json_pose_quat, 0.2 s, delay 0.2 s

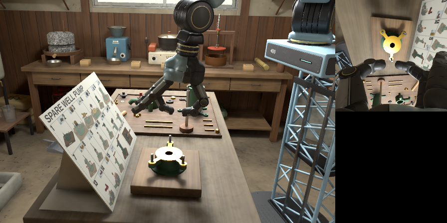R 664 258 1082, 11 -4 -99, 96 -26 12, 22, tips 0 -25 157, 30 119 162, 0 20 159, -30 119 162. Base. Camera 859 985 1392, -21 -90 -37, -98 21 2
{"arm": {"position": [0.664, 0.258, 1.082], "rotation": [0.049, 0.793, 0.607, 0.033], "gripper": 0.022, "thumb": [0.000, -0.025, 0.157], "index": [0.030, 0.119, 0.162], "middle": [0.000, 0.020, 0.159], "ring": [-0.030, 0.119, 0.162]}, "base": [0.000, 0.000, 0.000]}

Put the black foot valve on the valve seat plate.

{"arm": {"position": [0.681, 0.155, 1.110], "rotation": [0.043, 0.834, 0.549, 0.023], "gripper": 0.026, "thumb": [0.000, -0.026, 0.158], "index": [0.030, 0.124, 0.156], "middle": [0.000, 0.023, 0.160], "ring": [-0.030, 0.123, 0.158]}}
